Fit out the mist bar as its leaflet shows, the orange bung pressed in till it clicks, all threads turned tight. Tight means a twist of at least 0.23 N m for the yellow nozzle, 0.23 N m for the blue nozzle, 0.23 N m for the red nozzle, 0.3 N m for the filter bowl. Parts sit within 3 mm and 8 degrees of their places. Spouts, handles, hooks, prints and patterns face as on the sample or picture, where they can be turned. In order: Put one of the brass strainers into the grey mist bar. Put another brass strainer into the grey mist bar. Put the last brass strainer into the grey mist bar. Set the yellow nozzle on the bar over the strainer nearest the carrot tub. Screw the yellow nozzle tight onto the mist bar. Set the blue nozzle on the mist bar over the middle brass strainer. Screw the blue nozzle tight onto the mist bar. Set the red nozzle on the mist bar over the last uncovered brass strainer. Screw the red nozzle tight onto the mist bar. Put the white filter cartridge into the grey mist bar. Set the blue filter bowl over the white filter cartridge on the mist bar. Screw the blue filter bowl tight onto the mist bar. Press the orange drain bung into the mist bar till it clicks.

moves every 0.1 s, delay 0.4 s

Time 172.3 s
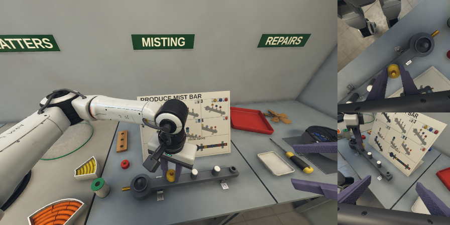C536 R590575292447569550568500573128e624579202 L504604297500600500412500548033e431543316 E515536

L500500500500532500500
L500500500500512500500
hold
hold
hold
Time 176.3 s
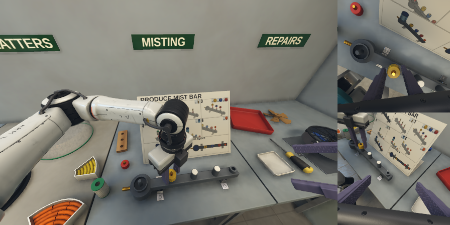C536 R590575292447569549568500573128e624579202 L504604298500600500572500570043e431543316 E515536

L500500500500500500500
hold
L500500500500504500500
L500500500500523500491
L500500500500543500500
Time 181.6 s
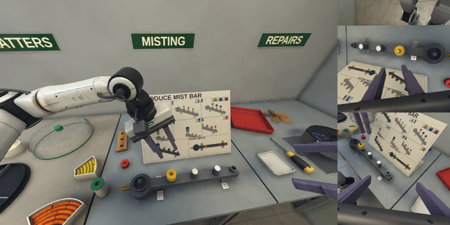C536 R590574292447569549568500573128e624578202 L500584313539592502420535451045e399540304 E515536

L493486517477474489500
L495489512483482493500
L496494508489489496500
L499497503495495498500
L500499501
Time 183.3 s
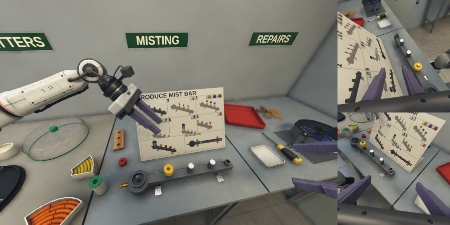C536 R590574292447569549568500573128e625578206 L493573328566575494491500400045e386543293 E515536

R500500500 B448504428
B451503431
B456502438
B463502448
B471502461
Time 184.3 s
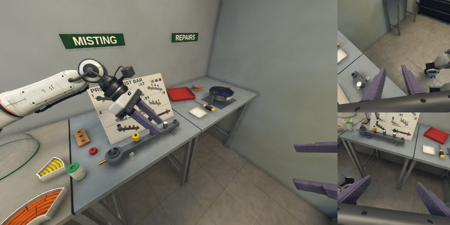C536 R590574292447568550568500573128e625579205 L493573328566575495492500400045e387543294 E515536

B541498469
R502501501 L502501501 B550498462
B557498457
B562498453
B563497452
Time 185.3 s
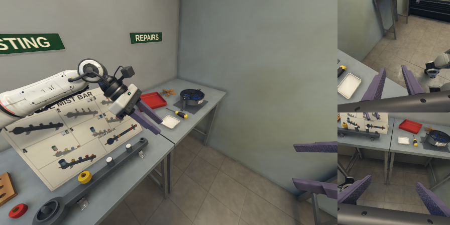C536 R590574291447569550568500573128e624578201 L493573328566575494491500400045e385543288 E515536

B519500485
R499499499 L499499499 B507500495
B501500505
B500500513
B503500520
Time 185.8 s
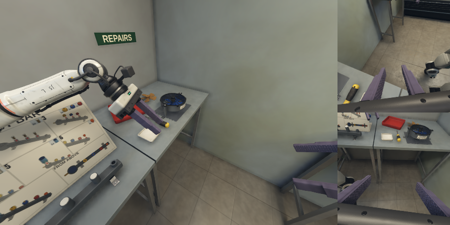C536 R590574291447569549568500573128e624578202 L493573327566575494491500400045e386543292 E515536

R500501501 B505500528
L499500500 B506500535
R499500501 B506500542
L499500500500499500500 B507500549
B508501556
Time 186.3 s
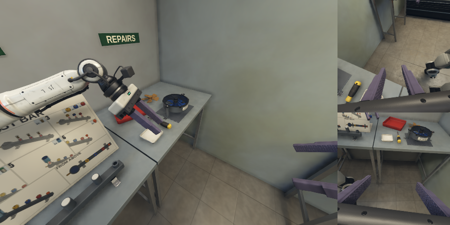C536 R590574292447569550568500573128e624578202 L493573328566575495492500400045e387543294 E515536

B509501562
L499500500 B510501567
B511500571
B511500575
B511501578
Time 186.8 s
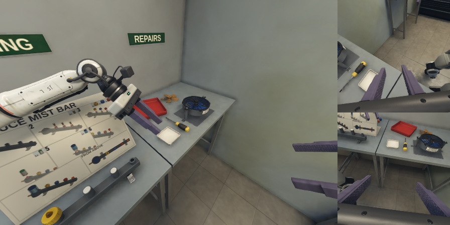C536 R589574292447569549568500573128e624578199 L493573328566575495493500400045e388543296 E515536

R499500500 B511501580
L499500500 B512501582
R500500500500500500500 B512501583
B512501583
B512501582
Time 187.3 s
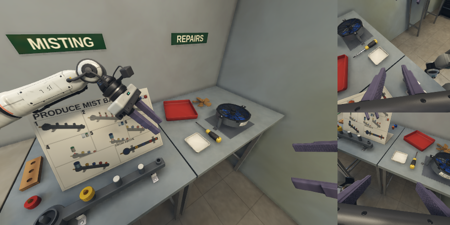C536 R589574292447569549568500573128e624578198 L493573328566575495493500400045e389543296 E515536

B512501581
B511501578
B511501575
B510501572
B509500567
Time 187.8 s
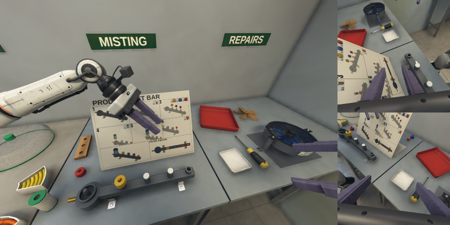C536 R589574292447569549568500573128e624578198 L493573328566575495493500400045e389543296 E515536

B509500562
B508500556
L501500500 B507501550
B506501543
B506500536
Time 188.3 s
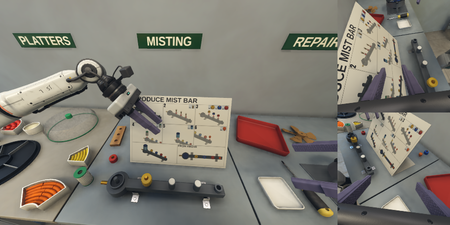C536 R589574292447569549568500573128e625578203 L493573328566575495492500400045e386543293 E515536

R501500500 B504500529
L501500500 B503500521
B502500513
R501500499 L501500500
R501500499
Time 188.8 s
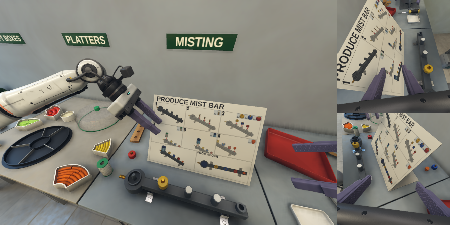C536 R589574292447569549568500573128e625578203 L493573328566575495492500400045e386543293 E515536

L500500500500501500500
hold
L500500500
hold
hold
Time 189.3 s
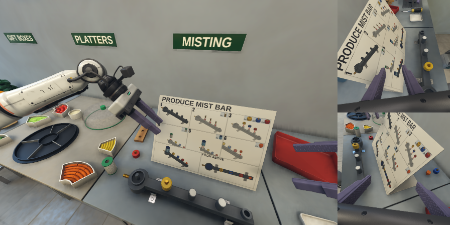C536 R590574292447569549568500573128e625578203 L493573328566575495492500400045e387543294 E515536

hold
E492508
E470530
E444556
E429570
E438562
hold
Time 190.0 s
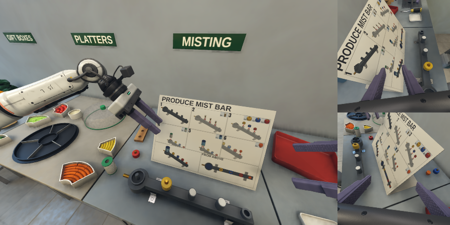C536 R589574292446569549568500574128e625578203 L492573328566575495492500400045e386543293 E515536

hold
hold
hold
hold
hold
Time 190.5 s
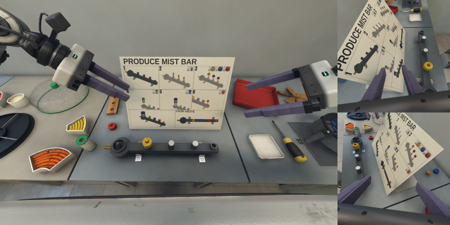C553 R567568319435569532544500590128e626572243 L464567325565575514521500402045e372537262 E498553

hold
R501502506500500500497
R503504514500501499482
R507507525
R511509536501501499461
R514512544502501498500
R515513547502501498464
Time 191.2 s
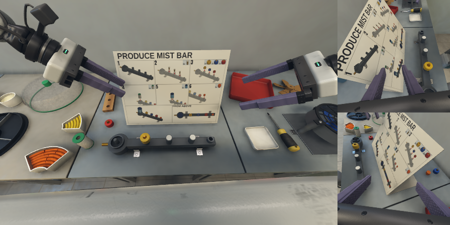C554 R565568321434569530542500591128e626571247 L462566324564575515523500403045e372537259 E497554

R512514549502501498500
R508515549502501499490
R502517549502502500500
R495519549502503500496
R488519548502505501500
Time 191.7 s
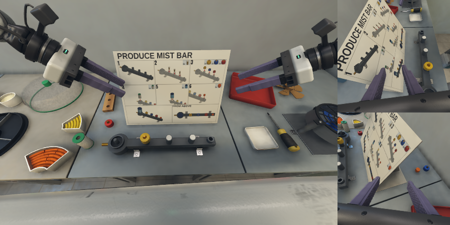C554 R572574343436570532543498590069e623568261 L462566324564575515523500403045e372537259 E497554

R483518547502506502500
R479518546501508502500
R476517545501510502500
R473516544501512503500
R471514543501514503500
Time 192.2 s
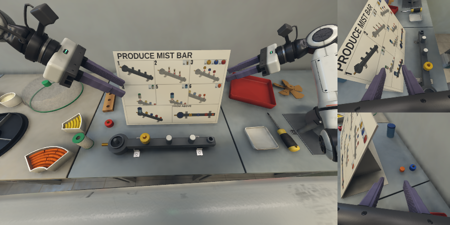C554 R571584369437569536547496588055e611568277 L462566324564575515523500403045e372537259 E497554

R469513542501516503500
R469514541501517503500
R472516537501516503500
R476517531501514502500
R484516519501509501500
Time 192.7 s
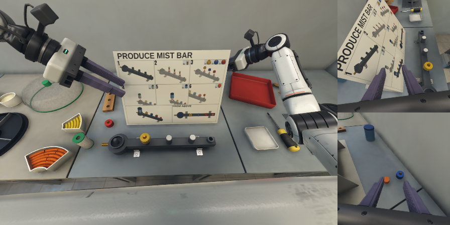C554 R559592391442566547561498579055e598568287 L462566324564575515523500403045e372537259 E497554

R492513509501505501500
R497508503
hold
hold
hold
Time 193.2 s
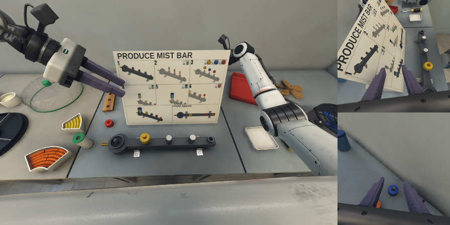C554 R546600408453564561579500562055e585569293 L462566324564575515523500403045e372537259 E497554

R500506502
R500513504
R500519504
R501523503
R501522501
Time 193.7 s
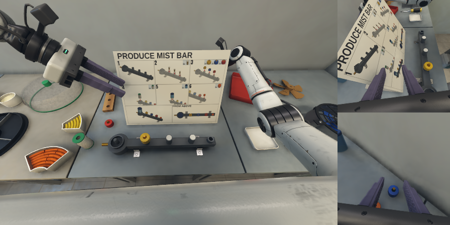C554 R545603409454563562580500560055e583570293 L462566324564575515523500403045e372537259 E497554

R500516500
R500508500
hold
R500500500
R500500500500500500474
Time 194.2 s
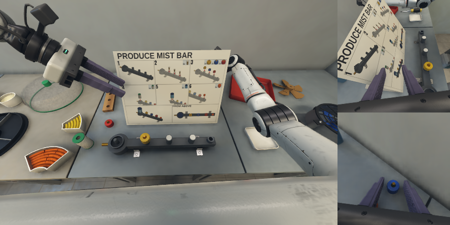C554 R546613410453563562580500560055e580571293 L462566324564575515523500403045e372537259 E497554

hold
hold
hold
hold
hold
hold
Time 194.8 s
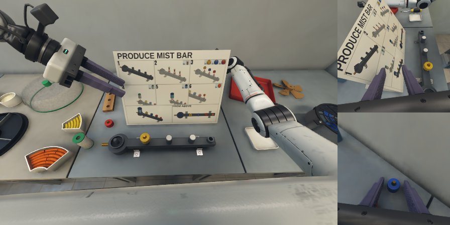C554 R546614410453563562580500560055e580572293 L462566324564575515523500403045e372537259 E497554

hold
R500493500500500500495
R500485499501499500500
R502472495502494500500
R503462490503488501500
R504453485505482501500
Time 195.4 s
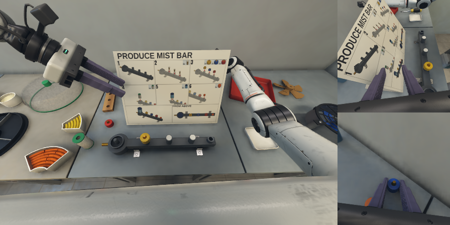C554 R546614410453563562580500560033e580572293 L462566324564575515523500403045e372537259 E497554

R503450481506478501500
R502450477507476502500
R501451475506476503500
R499451474506477504500
R496451472505478504500
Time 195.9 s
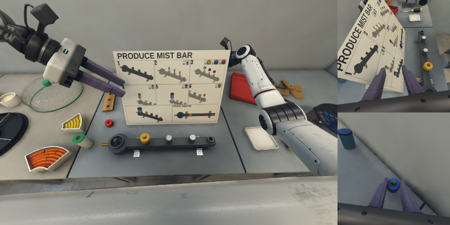C554 R547598406443560557569497572033e585568294 L462566324564575515523500403045e372537259 E497554

R492453470504481504500
R489454470503484504500e505481505
R485456470501486504500
R482458469500489504500
R477461467499491504500
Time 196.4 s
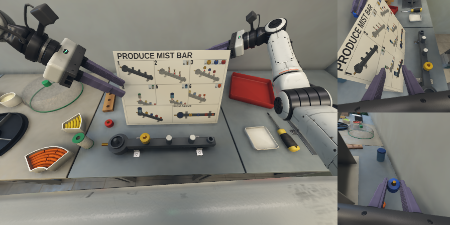C554 R547571393421550534534490594033e589555298 L462566324564575515523500403045e372537259 E497554

R474466466498493503500
R471471464497494502500
R470477461497493501500
R469486458496493500500
R470494456496492499500
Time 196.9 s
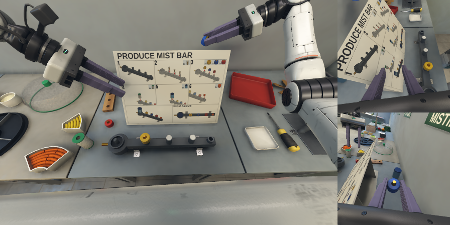C554 R538547376412544516512489599033e590550299 L462566324564575515523500403045e372537259 E497554

R472502454497490498500e503512494
R474510453497489497500e506512493
R477518453498488496500e507512492
R480524453498486496500e507512492
R483528454499485496500
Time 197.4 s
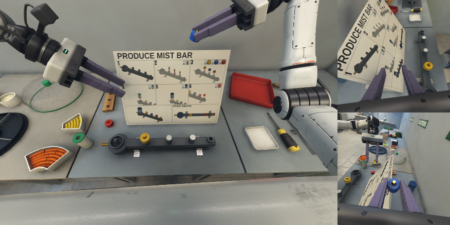C554 R520537352411545501498495600033e589558297 L462566324564575515523500403045e372537259 E497554

R486531456500485496500e504513492
R488534457500485496500e506511491
R490535458500485496500e503513491
R490537459501485496500
R491538460502485495500
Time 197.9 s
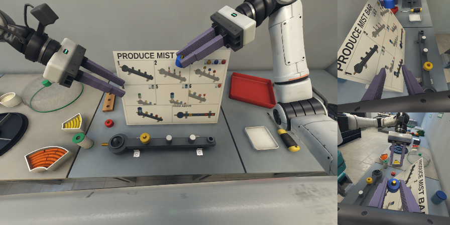C554 R509547329416551481477498597033e591564293 L462566324564575515523500403045e372537259 E497554

R492539462502485495500e499512493
R494540464502485496500e503508493
R496539469502487497500e502510492
R497537474502489498500
R498528483501493499500
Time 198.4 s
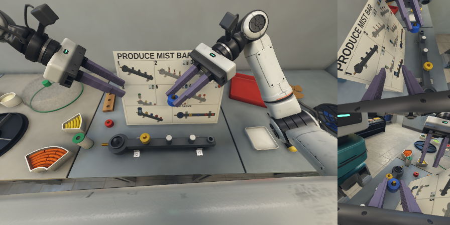C554 R503568304430558458448500586033e592573288 L462566324564575515523500403045e372537259 E497554

R499518492501497499500
R500508498
hold
hold
R500505500500499500500
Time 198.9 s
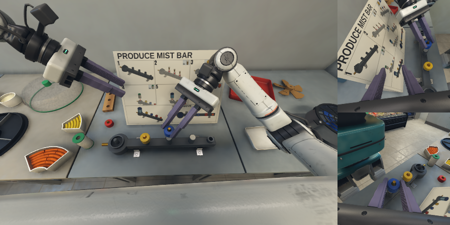C554 R500586291442562448433500574033e592578284 L462566324564575515523500403045e372537259 E497554

R500509499500497500500
R500510499499493500500
R500508499500491500500e493494508
R501506500500490499500e494490511
R501504500500491500500e494490510
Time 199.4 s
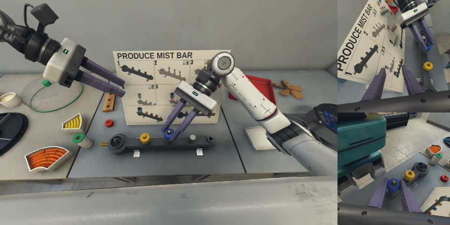C554 R500589290443563447431500573033e591579283 L462566324564575515523500403045e372537259 E497554

R500504500500493500500e495493508
R500504500501495500500e497494506
Re499496503
R500501500500499500500
hold
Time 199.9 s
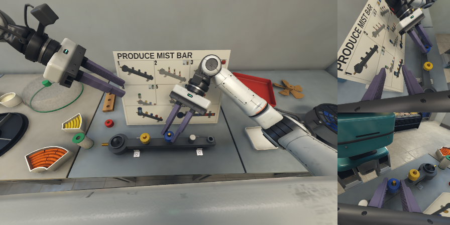C554 R501593290452562438421500562033e588576287 L462566324564575515523500403045e372537259 E497554

hold
R500501500500500500518
hold
hold
hold
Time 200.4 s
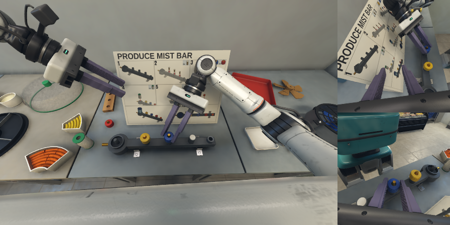C554 R501594290455563436418500558033e587574289 L462566324564575515523500403045e372537259 E497554

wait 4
R500501501506498501500
R500502502513497502500
R500502502518495503500
R500502503521494502500
R500503503523492500500
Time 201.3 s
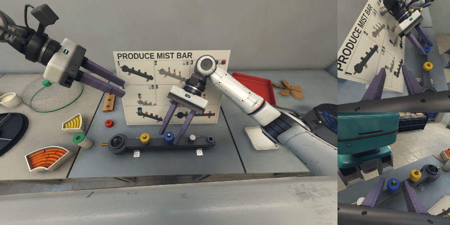C554 R501594290455563437418500557051e588574289 L462566324564575515523500403045e372537259 E497554

R501503503523491499500
R501502503522489498500
R501502503522486497500e497481512
R501502503522480496500e494474516
R502501503522474495500e491474516
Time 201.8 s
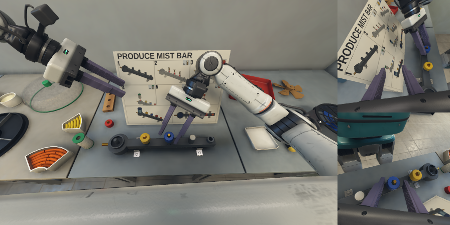C554 R501595291459580456413480545051e590572290 L462566324564575515523500403045e372537259 E497554

R502500502521466496500e490473515
R502500501518459497500
R502500500515456497500e490480510
R501500500513455498500e494475509
R500500500510454499500
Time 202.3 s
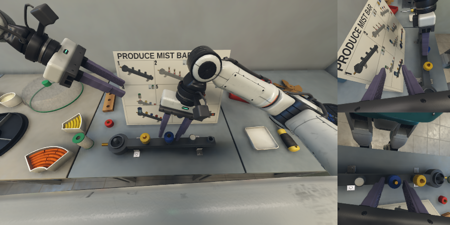C554 R501596292474595483403475504051e587561296 L462566324564575515523500403045e372537259 E497554

R500500500508453499500
R500500500508453499500
R500499499507453499500
R500499499506453499500
R500499500505453500500
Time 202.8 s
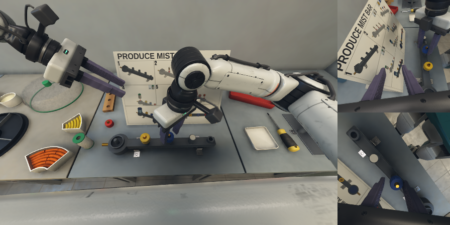C554 R502596293487599495433488427051e583550301 L462567324564575515523500403045e372537259 E497554

R500500500505453500500
R500500499505453499500
R500500499504452499500
R500500499504452499500e498492502
R500500499504453499500
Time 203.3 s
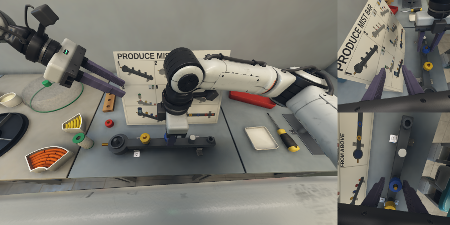C554 R502596293492600498523500403051e580546303 L462567324564575515523500403045e372537259 E497554

R500499499503453499500
R500499499502452499500
R500500499502452499500
R499500500503453499500
R499499500502453499500
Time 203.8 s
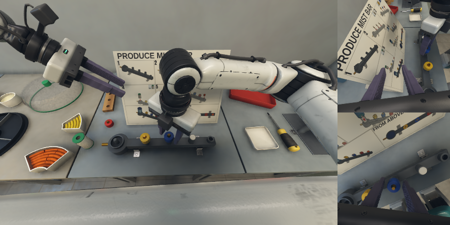C554 R502596292495600500590505457051e578543304 L462566324564575515523500403045e372537259 E497554

R500499499502452499500
R500500499502452499500
R500500499501452499500
R500500500501453498500
R500500500501455499500
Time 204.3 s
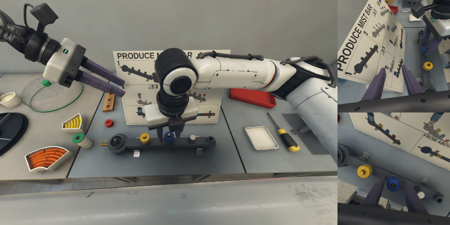C554 R502595292497600500590502544051e577541304 L462566324564575515523500403045e372537259 E497554

R500500499500458499500
R500500499500468499500
R499500499500479499500
R500499500500490500500
hold
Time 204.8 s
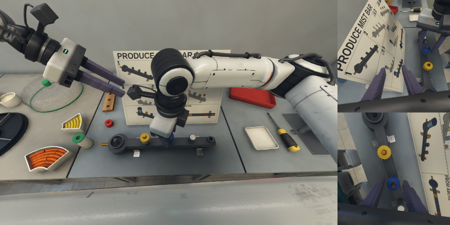C554 R502595291499600501532500595051e575541305 L462566324564575515523500403045e372537259 E497554

R500500500
R499500500500500500500
R500500500500500500478
hold
hold
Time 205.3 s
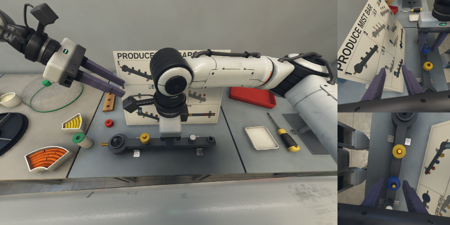C554 R502595291500600500498500600051e575540305 L462566324564575515523500403045e372537259 E497554

hold
hold
hold
R500500499499503500500
R500500500499523500500
